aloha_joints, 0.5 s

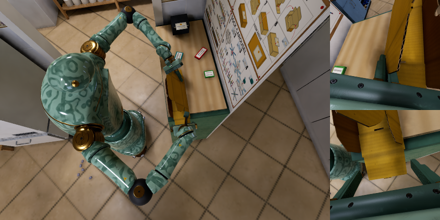R joints 107 51 -101 100 -89 72 -69, 536 -174 28, 2 47 -88, 100 0 3, 110. L joints 109 53 -112 110 -81 20 -67, 568 107 48, 38 -74 -56, -82 1 -57, 2. Torso joints 224. Base. Camera 469 -402 911, -2 35 -93, 99 -12 -7
[1.907, 0.921, -1.952, 1.918, -1.420, 0.354, -1.172, 0.01, 1.868, 0.898, -1.754, 1.748, -1.552, 1.249, -1.196, 1.00, 0.224, 0.000, 0.000, 0.000]

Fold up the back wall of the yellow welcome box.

[1.904, 0.922, -1.951, 1.917, -1.417, 0.357, -1.178, 0.03, 1.657, 1.106, -1.560, 1.904, -1.282, 0.923, -1.417, 1.00, 0.224, 0.000, 0.000, 0.000]
